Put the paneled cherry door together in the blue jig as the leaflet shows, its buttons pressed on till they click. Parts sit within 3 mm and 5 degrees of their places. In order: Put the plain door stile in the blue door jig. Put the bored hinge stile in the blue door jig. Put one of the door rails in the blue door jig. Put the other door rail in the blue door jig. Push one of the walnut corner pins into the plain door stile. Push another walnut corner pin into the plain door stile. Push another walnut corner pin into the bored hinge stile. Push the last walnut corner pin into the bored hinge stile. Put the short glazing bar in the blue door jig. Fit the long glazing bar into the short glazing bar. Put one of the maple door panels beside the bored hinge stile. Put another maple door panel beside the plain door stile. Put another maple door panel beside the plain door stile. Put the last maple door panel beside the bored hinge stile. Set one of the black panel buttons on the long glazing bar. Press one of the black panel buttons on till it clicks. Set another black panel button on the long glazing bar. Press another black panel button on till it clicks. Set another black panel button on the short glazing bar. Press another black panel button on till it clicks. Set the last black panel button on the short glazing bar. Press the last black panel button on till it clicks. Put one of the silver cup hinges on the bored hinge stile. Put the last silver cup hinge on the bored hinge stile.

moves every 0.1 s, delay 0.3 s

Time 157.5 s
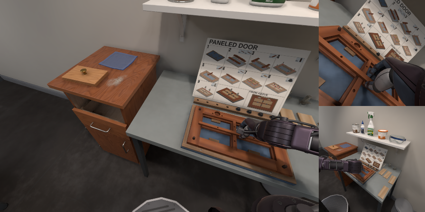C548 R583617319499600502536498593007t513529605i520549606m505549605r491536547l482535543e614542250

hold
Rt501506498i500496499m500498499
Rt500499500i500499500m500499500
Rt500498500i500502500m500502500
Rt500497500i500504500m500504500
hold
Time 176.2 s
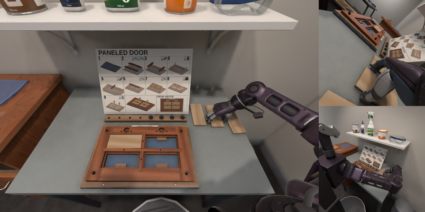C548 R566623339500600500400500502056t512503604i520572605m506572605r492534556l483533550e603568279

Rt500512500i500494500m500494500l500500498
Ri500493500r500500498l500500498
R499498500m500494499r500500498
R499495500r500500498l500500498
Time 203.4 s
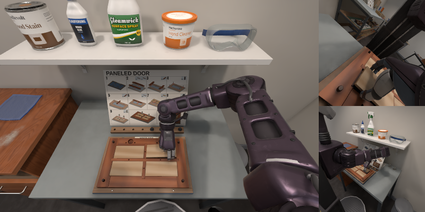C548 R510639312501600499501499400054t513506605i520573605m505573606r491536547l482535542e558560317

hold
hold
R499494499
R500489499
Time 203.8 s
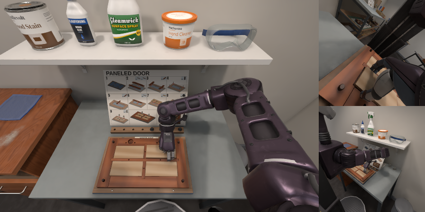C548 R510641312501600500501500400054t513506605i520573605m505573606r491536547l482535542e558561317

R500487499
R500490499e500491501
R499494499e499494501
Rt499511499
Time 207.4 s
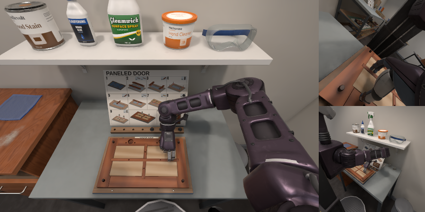C548 R511639312500600499500499400060t512503604i520576605m505576606r491534551l482534545e559560316

R515498533501531500500t501500500i500499500m500499499e521499491
R514500531500530500500t500505500i500497500m500497499r500500499e516502493
R514500530500530500500t500503500i500495500m500495500r500500501
R514500530500530500500i500494500m500495500
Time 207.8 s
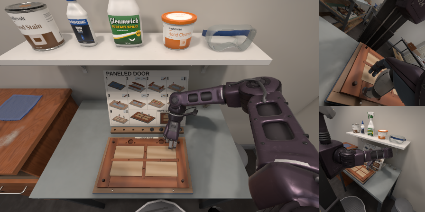C548 R516636324500600500462500407034t513516605i520562605m505563606r491534555l482533550e567559314

R514500530501529500500t500501500i500499500m500498500
R513503528501527500500t500505499i500497499m500499499r500500499
R512506524500524499500t500503500i500499500m500499500r501500500
R507509517500516499500t500503500i500497500m500498500r500500499
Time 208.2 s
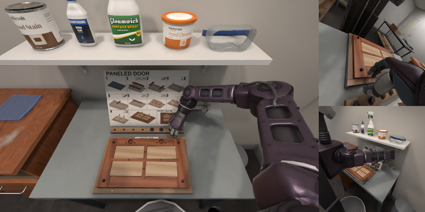C548 R522637336500600500429500430028t513518605i520558606m505559605r491534556l482533550e573560311

R504509509501509500500t500506498i499496499m500496499r500500498l500500498
R501506503t500499500i500501500m500499500r500499500l500500501
R500502500i500502500r500500501l500500501
hold
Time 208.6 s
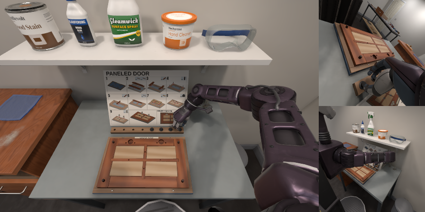C548 R526640343500600499414500449021t513523604i520556605m505557605r492534555l482533549e574563310

R499500498500500500500
R499499499
R499502499e498497501
R499507499e496501502
R500510499
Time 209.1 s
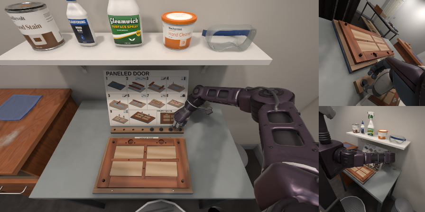C548 R526641344500600500413500450024t513521604i520558605m505557605r492534556l482533550e574564309

R500511499
R500507499
R499504498
hold
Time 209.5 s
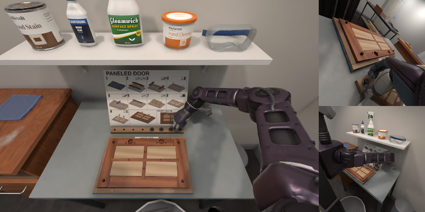C548 R526644344500600500413500450024t513521604i520558605m505557605r492534556l482533550e573565310

hold
Rt500505500i500496500m500496500
hold
Ri500496500m500496500
Rt500504500i500496500m500496500
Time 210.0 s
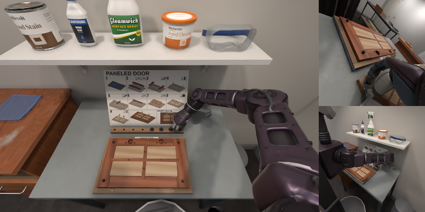C548 R526645344500600500413500450022t513522604i520557605m505556605r492534556l482533550e572566310

Rt500504500i500496500m500496500
Ri500496500m500496500
Rt500499500i500495500m500496500
Ri500495500m501500500
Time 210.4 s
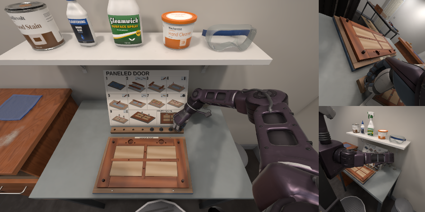C548 R526645344500600500413500450011t513527604i520551605m505551605r492534556l482533550e572566310

Rt500505498i500499499m500499499
Rt501512497i499499499m500497498r500500497l500500498
Rt501510498i499500499m500498499
Rt501506499l501500498
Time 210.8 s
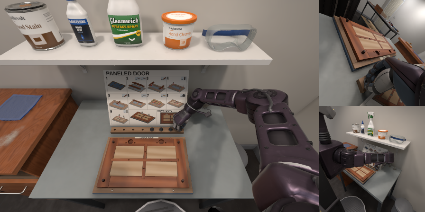C548 R526645344500600500413500450010t513526604i520548606m505549605r492534556l482533550e572566310

R499498499i499497499m500497499r500500498l501500498
R499496499r500500498
R499491499r500500498l500500498
R500484499t500506498r500500498l500500498
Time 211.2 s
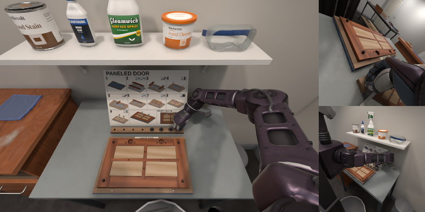C548 R526645344500600500413500450009t513528604i520550605m505550605r492534553l482533548e572565310

R495478492
R488474480r500501498l500501499
R479478467t500507498l500501499
R472487457i500496499e510483496
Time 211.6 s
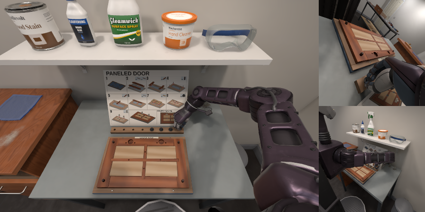C548 R526640343500600500413500450009t513528604i519550605m505550605r492534550l482533545e575562309

R469495452m500496498r500501499l500501499
R467498450t500508498l500501499
R468499450r500501499l500501499
R469500451r500501499
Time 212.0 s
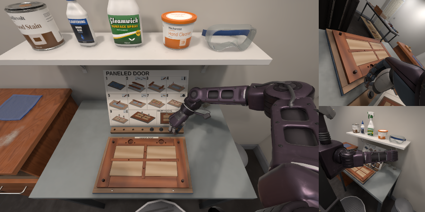C548 R516634328500600500413500450008t513528604i520550605m505550605r492535549l482534544e579555308

R472502456l500500499e490500506
R477505463e491506505
R483508473e491511504
R489510484e493510503
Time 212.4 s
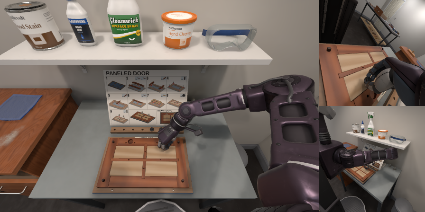C548 R505634312500600500413500450008t513529604i520550605m506550605r492536548l482535543e577553309

R495508493e497507501
R498504497e499504500
hold
hold
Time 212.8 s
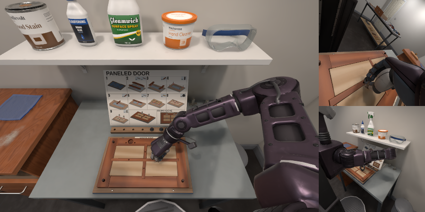C548 R500637302500600500414500450008t513529604i520550605m506550605r492536548l482535543e573557311

hold
R500501501497500498500
R500501502493500497500
R499501502492500497500
R498501501494500497500
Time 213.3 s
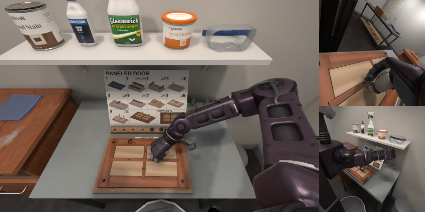C548 R500638302500600500413500450008t513529604i520550605m506550605r492536548l482535543e573558311

R499503500497500498500
R499505499
R499507500
R499506500500500500500
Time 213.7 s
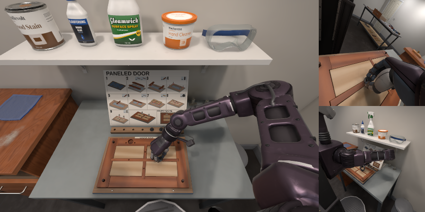C548 R500638303504599490413499450008t513529604i520550605m506550605r492536548l482535543e571560312

hold
Rt502508497i499496498r499500499
hold
hold
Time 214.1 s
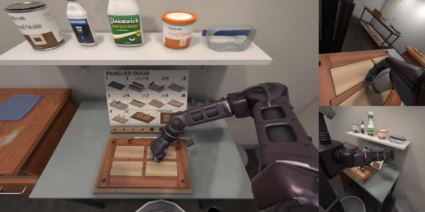C548 R500641303504599490413499450008t513529604i520550605m506550605r492536548l482535543e571562312

hold
Rt500504499i499498499m500498499
Rt499500500i500500501m500500501
Rt500498500i500502500m500502500
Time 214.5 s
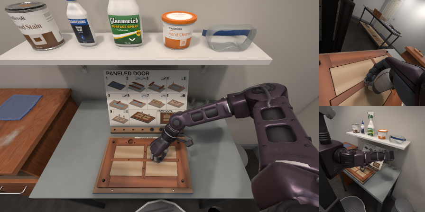C548 R500641303504599490413499450008t514529604i520550605m506549605r491536547l481535543e571562312

Rt500496500i500504500m500505500
Rt500496500i500504500m500505500
Ri500504500m500504500r500500501l500500501
R499500499m500503500r500499503l500499503
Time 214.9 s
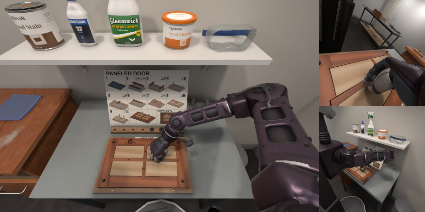C548 R500641303504599490413499450011t513527604i520551605m505551605r491536547l481535543e571562312

Rt500499500
R499497499t499499500i500501500r500498505l501499504
R498490498501500500500r500500503
R495488495504500501500r500500503l500500502
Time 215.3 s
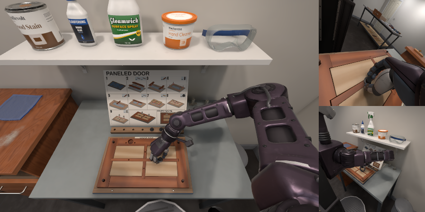C548 R500641303504599490413499450019t513523604i520555605m506556605r491535549l481534544e571562312

R490492491508500503500t500499500l500500501
R488500490509500504500r500500502l500500501
R492506493e499505500
R496509497l501500501
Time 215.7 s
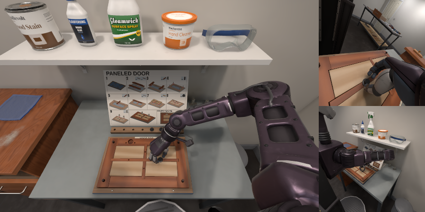C548 R499638302503600493413500450021t513523604i520556605m506556605r491535553l481534548e571558312

R499511499
R500514499r500499501
R500517499
R500518499t499501501l500499501
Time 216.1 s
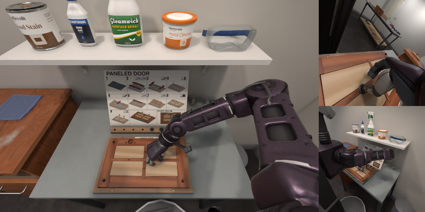C548 R496639301500600500413500450022t513522604i520556605m506556605r491535554l482534549e570560313

Rt499501502
hold
hold
R501509499
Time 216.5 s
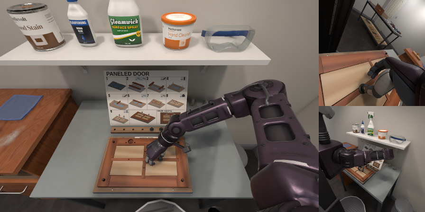C548 R495640302502600501413502450022t513521603i520556605m506556605r491534555l482533550e569560314

R501501499t498501502
R500500499
R500499501499501502500
R504494510500506502500t499499501
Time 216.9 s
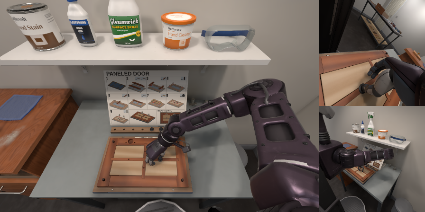C548 R496639301502600501414503450021t513523604i520556605m506556605r491534555l482533550e569559314

R508489521500511501500t499497500i500501500m500501500
R512490531500516501500t500498499
R514495536500519500500t501499499i500501500e515494492
R515499538500520500500e512496493
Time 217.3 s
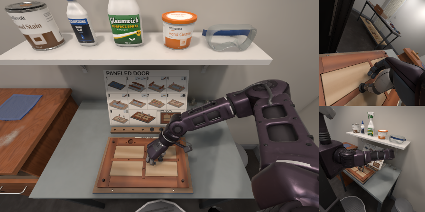C548 R497637303500600500411500454021t512522606i520556605m506556605r491534555l482533550e573558311

R515500539500521500500
R515500539500521500500
R515500539500521500500
R515500539500520500500
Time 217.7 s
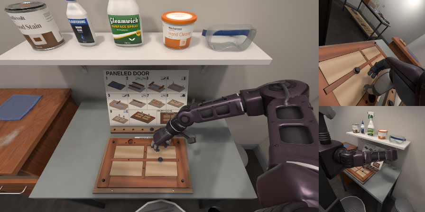C548 R503635317500600500403500478023t512521605i520557605m506557605r491534555l482533550e579557308

R514501538501520500500
R514505535501519499500e499498501
R512509530501516499500
R507511520500511500500
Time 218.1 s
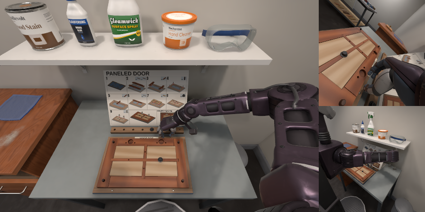C548 R509635333500600499400500506023t513521605i520557605m506557605r491534555l482533550e581557306

R503512510500506500500
R501507503
R500503500
hold
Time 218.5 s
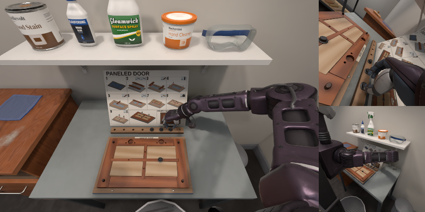C548 R513639343500600499403500525023t513521605i520557605m506557605r491534555l482533550e580559307

hold
R499505499
R500509499
R500511499
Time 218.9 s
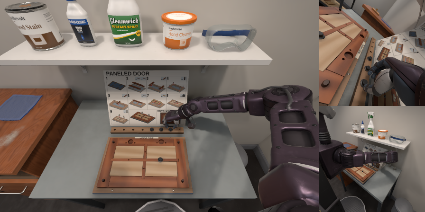C548 R513641344500600500403500526023t513521605i520557605m506557605r491534555l482533550e580559307

R500510499
R499506499
hold
hold
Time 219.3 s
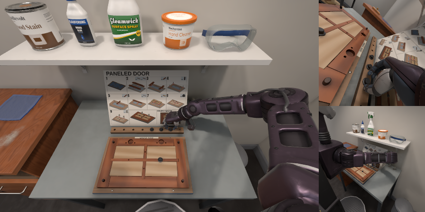C548 R514644344500600499403500526023t513521605i520557605m506557605r491534555l482533550e579562307

Rt500506499i500495500m500496500
hold
Rt500505500i500495500m500496500
Rt500503500i500495500m500496500
Rt500503500i500495500m500496500
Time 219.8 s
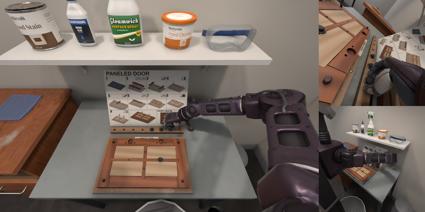C548 R513645344500600500403500526019t513524604i520555605m506556605r491534555l482533550e579563307

Rt500502500i500495500m500496500
Rt500499500i500499500m500496500
Rt500502499i499498499m499500500
Rt501508498i499497499m500499499r500500499l501500499
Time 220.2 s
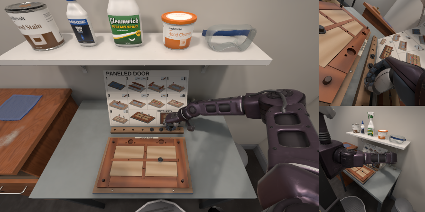C548 R513645344500600500403500526010t513527605i520550606m506551605r491534555l482533550e579563307

Rt501510498m500499499r500500497l501500498
Ri499496499m500498499
Ri499495498m500496499l501500498
Rr500500498l501500498
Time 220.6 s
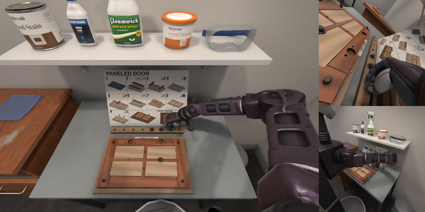C548 R513645344500600500403500526009t513528604i520549606m505550605r491534555l482533550e579563307

R499498499r500500498
R499495499t500508497r500500498l500500498
R499487499r500500498l500500498
R497480497500499500500r500500498
